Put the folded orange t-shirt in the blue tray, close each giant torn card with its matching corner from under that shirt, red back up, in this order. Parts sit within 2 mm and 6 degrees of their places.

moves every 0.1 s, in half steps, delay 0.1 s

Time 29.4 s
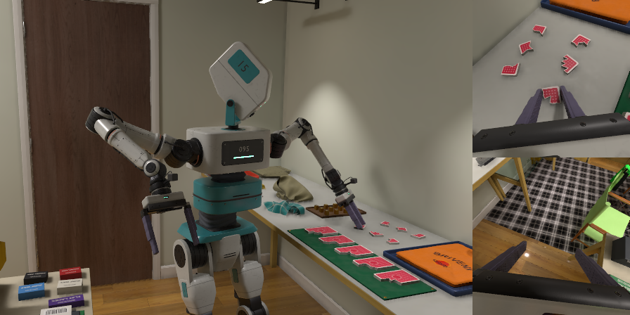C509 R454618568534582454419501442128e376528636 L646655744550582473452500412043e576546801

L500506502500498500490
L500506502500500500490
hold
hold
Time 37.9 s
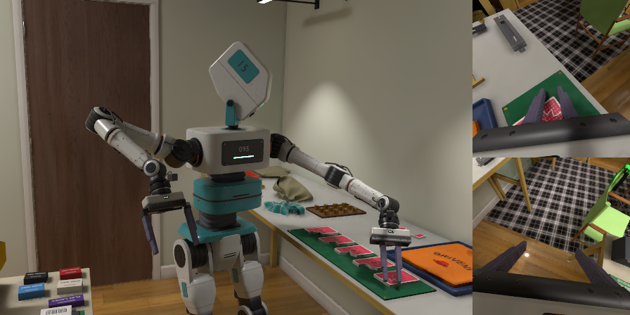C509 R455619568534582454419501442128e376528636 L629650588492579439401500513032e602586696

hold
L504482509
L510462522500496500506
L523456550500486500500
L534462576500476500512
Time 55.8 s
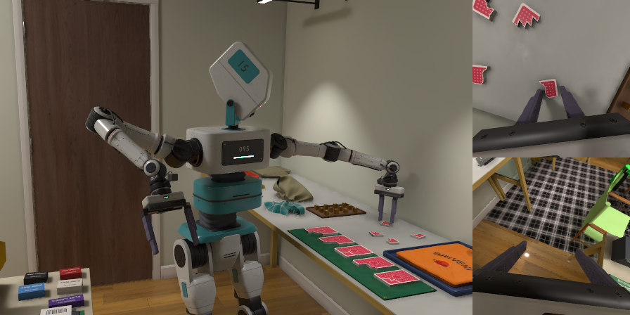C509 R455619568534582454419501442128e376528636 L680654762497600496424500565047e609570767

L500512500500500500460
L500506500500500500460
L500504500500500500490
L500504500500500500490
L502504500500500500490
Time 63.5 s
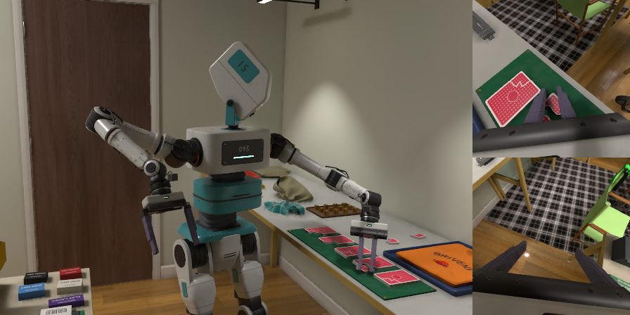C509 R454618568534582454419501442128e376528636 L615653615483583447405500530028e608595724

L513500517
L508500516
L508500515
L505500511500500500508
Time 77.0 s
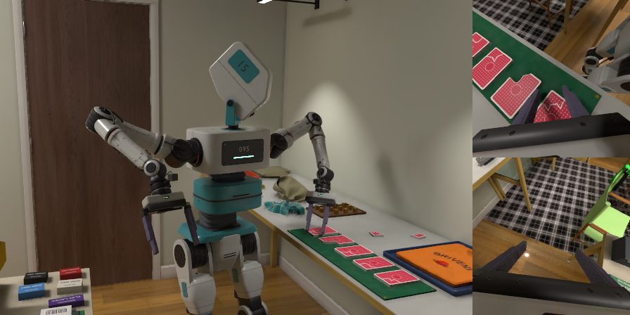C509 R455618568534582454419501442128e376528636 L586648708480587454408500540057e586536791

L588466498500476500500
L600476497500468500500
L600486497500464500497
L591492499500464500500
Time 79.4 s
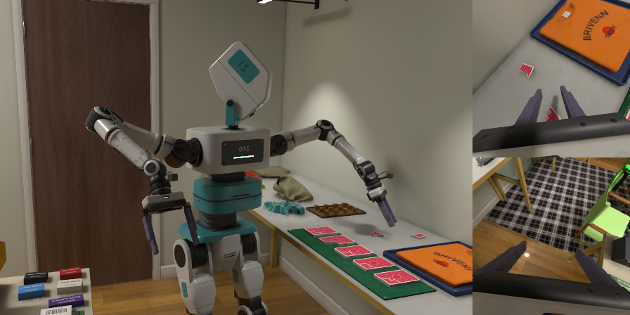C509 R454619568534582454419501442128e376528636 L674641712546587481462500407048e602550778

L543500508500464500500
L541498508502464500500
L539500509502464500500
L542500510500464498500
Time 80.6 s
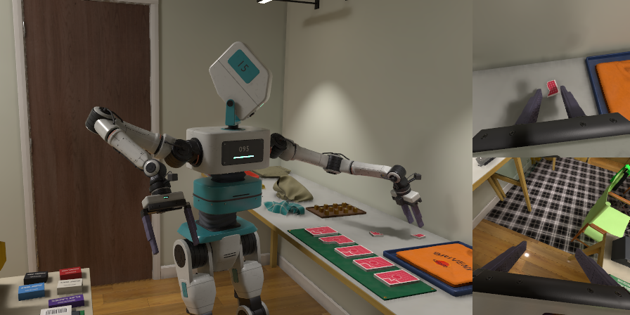C509 R454618568534582454418501442128e376528636 L701643718544587522544500410048e612585747

L527530510500478500500
L516520506501488498500
L507506502
hold
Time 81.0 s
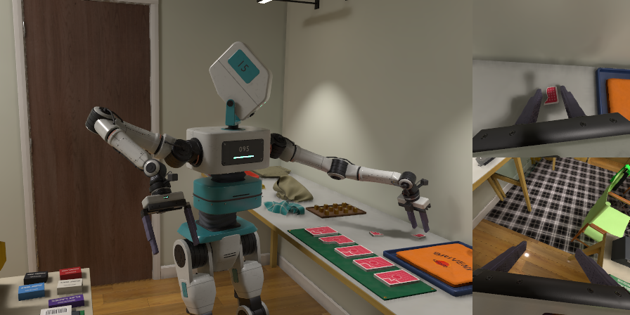C509 R455619568534582454419501442128e376528636 L705648719541587528557500418048e613585738

hold
L502514501
L502528501
L502530501
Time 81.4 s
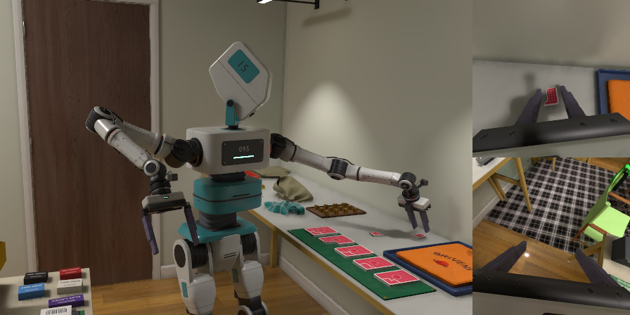C509 R454619568534582454419501442128e376528636 L705650720541587528556500417048e612586737

L502524501
L500518500
L500512500500500500460e500494502
L500506500500500500460
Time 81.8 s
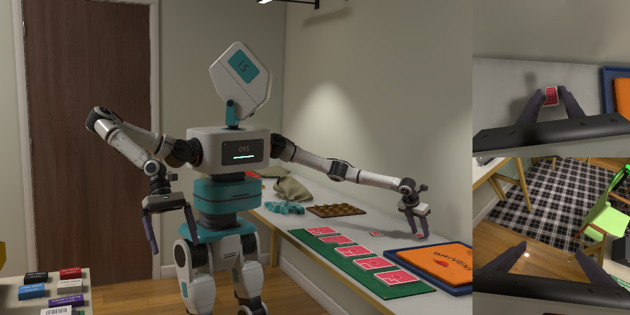C509 R455619568534582454419501442128e376528636 L706655720541587528556500417048e612587736

L500502500500500500460
L500502498500500500466
hold
hold
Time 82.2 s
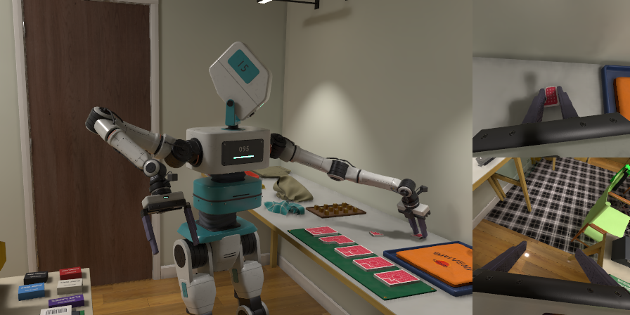C509 R454619568534582454419501442128e376528636 L706655720541586529556500417032e612586736

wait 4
L496482499
L488458495
L468440490500502500500
L443438479
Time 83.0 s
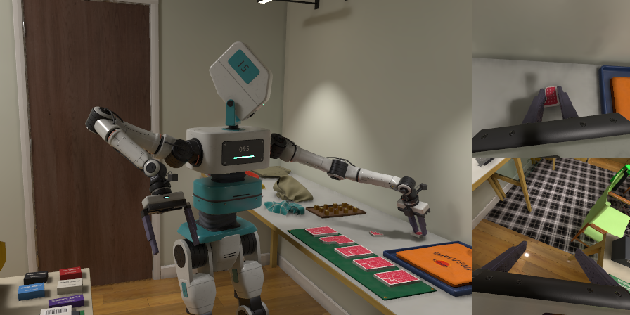C509 R455619568534582454418501442128e376528636 L704649719542586528556500417032e613585742

L420456471500504502500
L404478465499504502500
L400492464499504502500
L400498464500506502500
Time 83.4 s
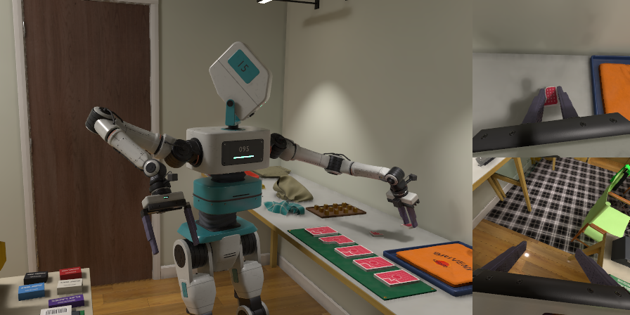C509 R454619568534582454418501442128e376528636 L686641712543586526553499415032e611582755

L399500462500506502500
L399502462500506502500
L399502462500506502500
L399502462500506502500
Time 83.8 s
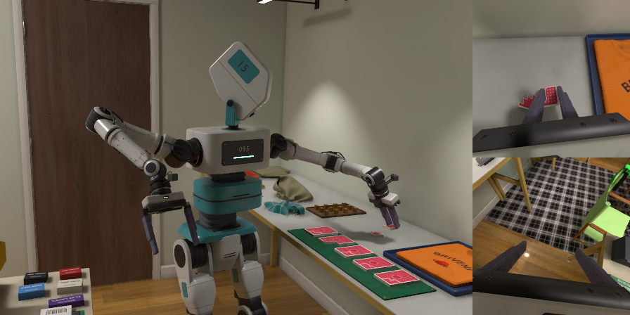C509 R454619568534582454418501442128e376528636 L664641704545586524548500413032e609582759

L399502462500506502500
L399502462500506502500
L399502460500506502500e503516472
L401500459500506502500e509504465
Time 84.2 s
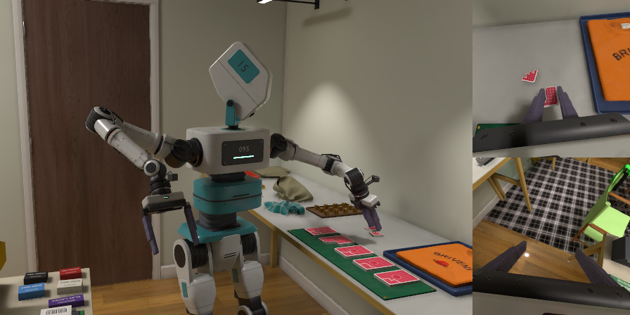C509 R455618568534582454418501442128e376528636 L642641696546586522544500410032e609586755

L401500459500506502500e513498455
L399502462500506502500e511504448
L401502461500506502500e515492436
L401506461500506502500e518478423
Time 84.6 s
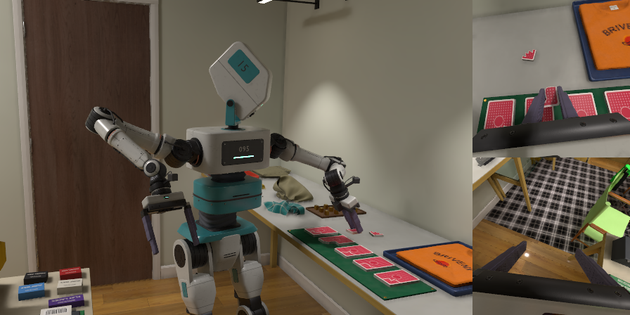C509 R455619568534582454418501442128e376528636 L620641687546586520539500408032e612585743

L406516462500504502500e512482418
L413528467500504502500e502496419
L433532474e496504437
L456526482
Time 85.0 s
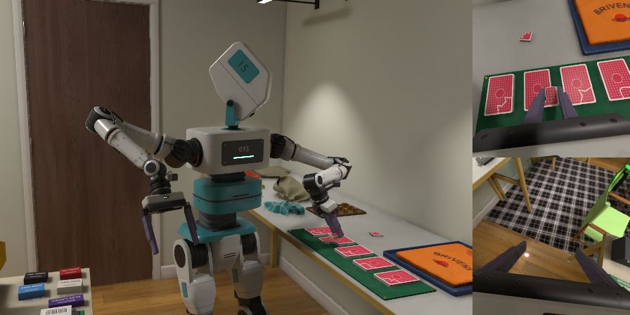C509 R454619568534582454418501442128e376528636 L600645679547586518536500407032e613584726

L477516491
hold
hold
hold
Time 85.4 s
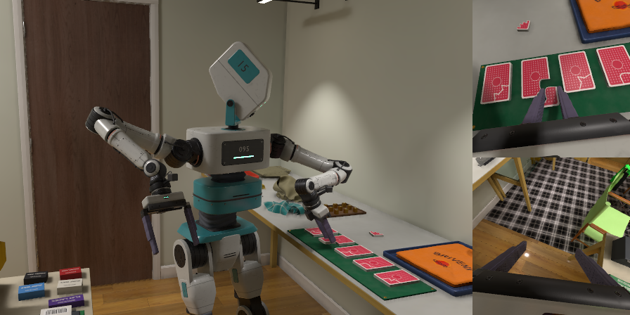C509 R455619568534582454419501442128e376528636 L596648678547587518536500407032e612586724

L502512500500502500500e502494500
L502524500e503488497
L502524500e501494496
L500520500e500502500
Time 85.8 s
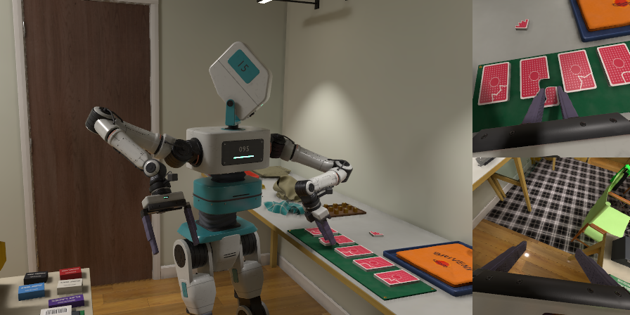C509 R455618568534582454419501442128e376528636 L596651678547586518535501406032e612584723

L500512500
L498506500500500500510
L498502500500500500508
hold
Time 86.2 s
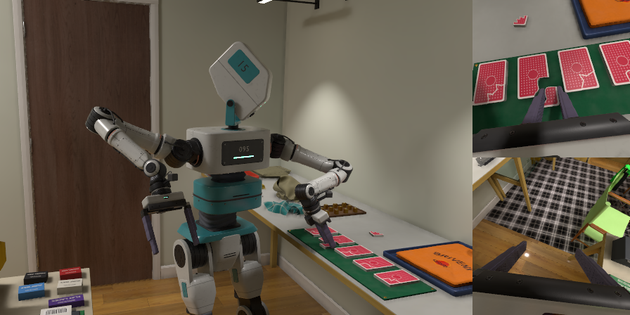C509 R455618568534582454419501442128e376528636 L596653678547587518535500406032e612585723

hold
hold
hold
L500498500
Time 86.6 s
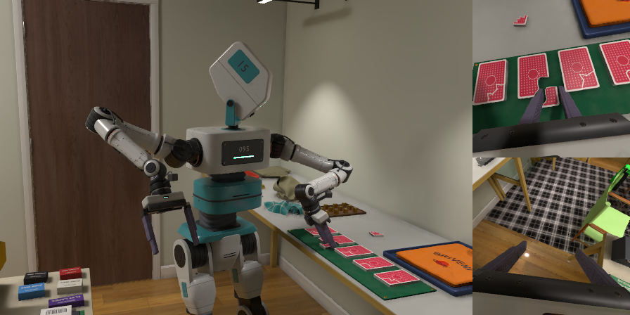C509 R454619568534582454419501442128e376528636 L596653678547587518535500406040e612585723

L500486500
L500476498500502500496
L501482496500516500500
L501492496500530500492
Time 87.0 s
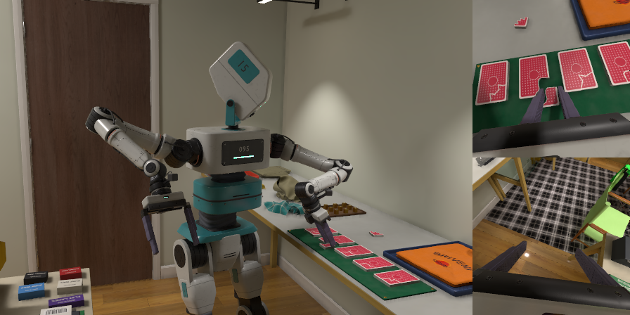C509 R454619568534582454419501442128e376528636 L596650677547587517533500406036e613583724

L499496496500536500500
L499498494500536500500
L498498492500536500500
L498498492500536500500
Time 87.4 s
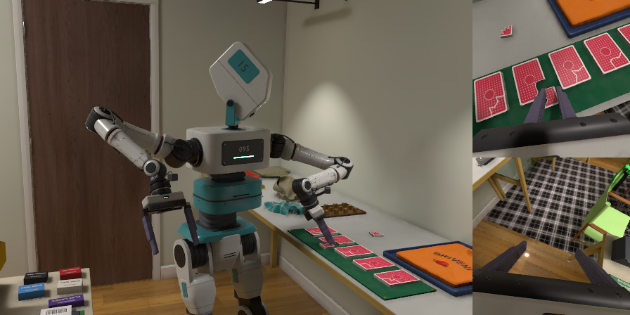C509 R454619568534582454419501442128e376528636 L596649676550587504507500400028e614581728

L498498492500536500500
L496498493498536500500
L497498495498536500500e503482534
L497500495500536500500
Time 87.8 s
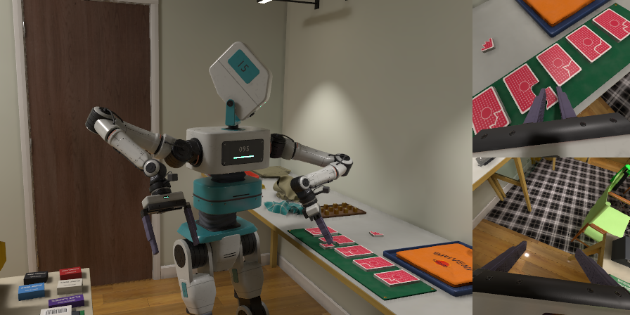C509 R455619568534582454419501442128e376528636 L595649675549587489479500402028e615578735

L497500495500536500500
L497500495500536500500
L496500493500536500500
L496500493500536500500
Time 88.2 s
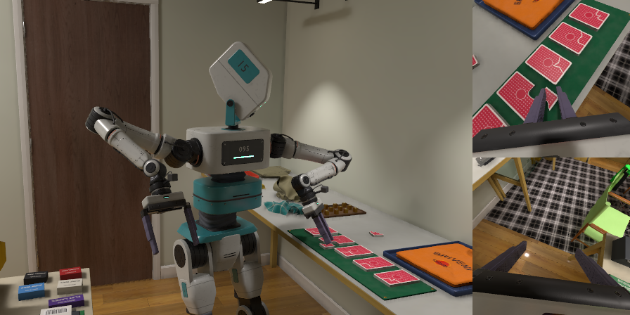C509 R454619568534582454419501442128e376528636 L595649673544586476453500412028e615575744

L497500495500536500500
L495500495500538500500
L494500493500538500500
L497500495500536500500
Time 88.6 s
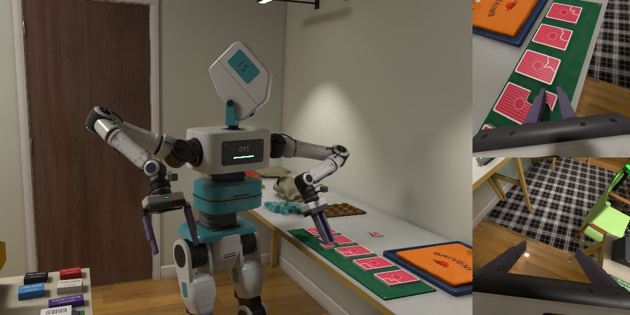C509 R455619568534582454419501442128e376528636 L594649672536586465430500428028e614571754

L497500495500536500500
L495500495499536502500
L495500495499536502500
L495500495500536500500
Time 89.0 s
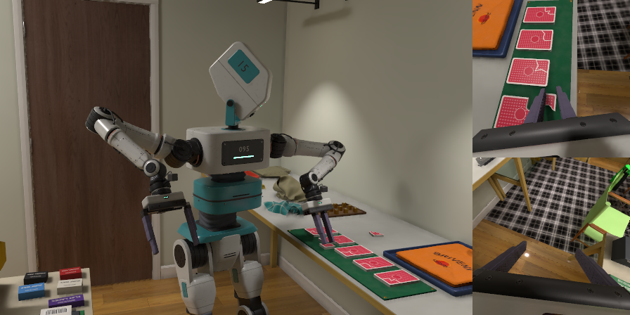C509 R455619568534582454419501442128e376528636 L593649671525587456413500450028e611567764

L495500495502536500500
L495500495500536500500
L495502495500536500500
L495502497500538500500
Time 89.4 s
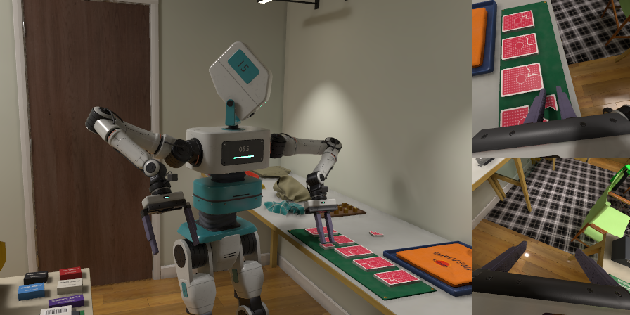C509 R455619568534582454419501442128e376528636 L591649670512587452403500475028e608565769

L495502495500538500500
L495502495500536500500
L495504497500536500500
L496504499500538500500
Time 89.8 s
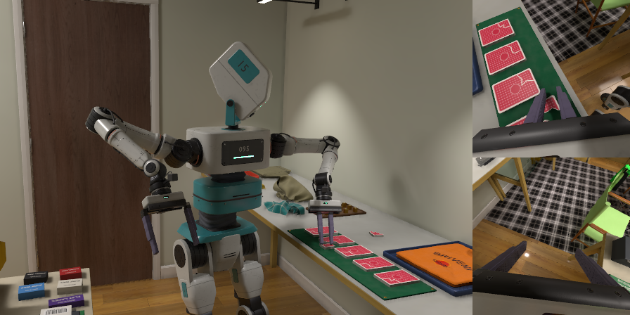C509 R454619568534582454419501442128e376528636 L590650669498587450400500503028e607564771

L493502498500538500500
L493504498500534500500
L496514499500522498500
L500520500
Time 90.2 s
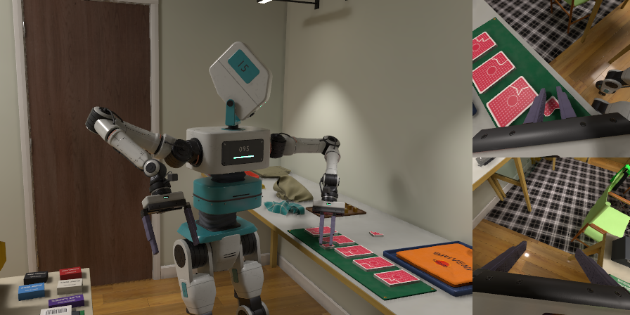C509 R454619568534582454419501442128e376528636 L589651668486587452404500528028e608564770

L500518502
L503510505
L509504510
L514500515
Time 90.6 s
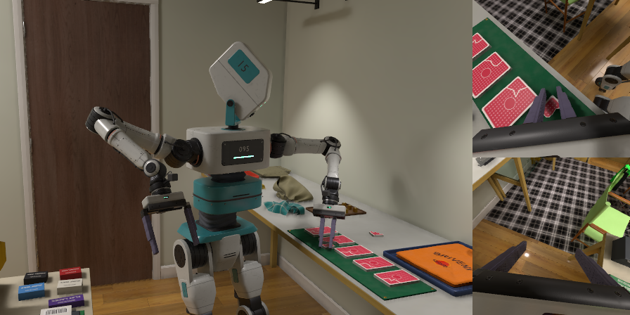C509 R455619568534582454419501442128e376528636 L590654669485587452405500530028e608564770

L515500517
L515500519
L515500519
L515500517
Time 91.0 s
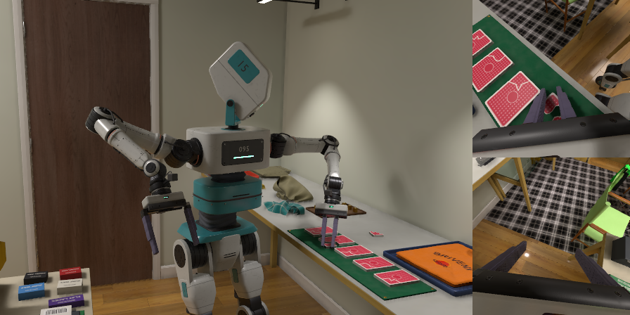C509 R454619568534582454419501442128e376528636 L593654673485587452405500530028e606563774

L512500515
L510500514
L508500515
L505500513500500500508
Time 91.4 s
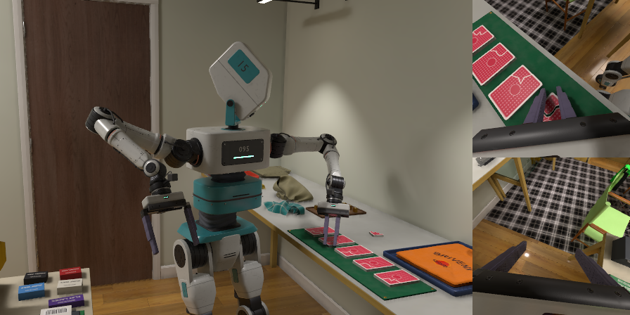C509 R454619568534582454419501442128e376528636 L595654676485587452405500530028e604562776

hold
L503502505
hold
hold
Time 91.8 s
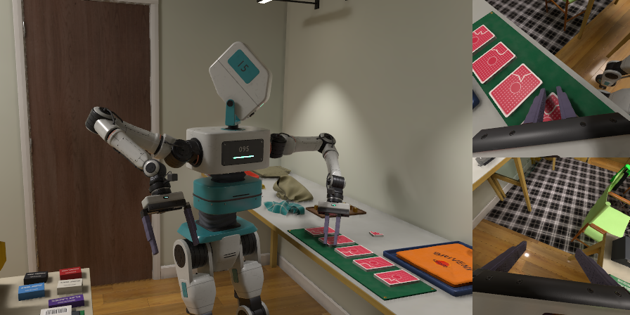C509 R455619568534582454419501442128e376528636 L596654678485587452405500530036e604562777

hold
L500498498
L496488493
L495480489
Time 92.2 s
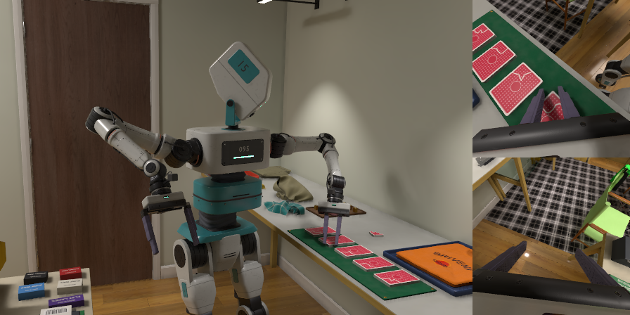C509 R455618568534582454419501442128e376528636 L596653677485587452405500530036e604562777

L496484491
hold
hold
hold
L497480495500500500503
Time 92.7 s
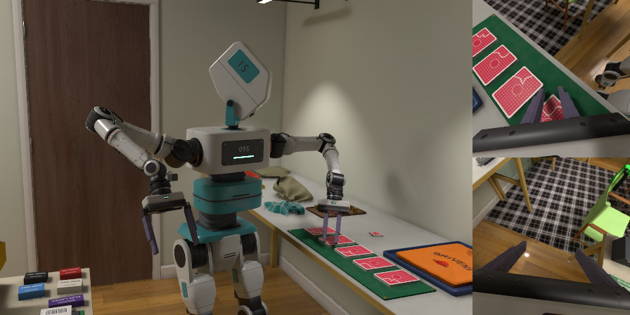C509 R455619568534582454419501442128e376528636 L595651676485587452405500530036e604561777

L493454489500500500529
L488426493
L480406501500500502540
L472400513500500502540
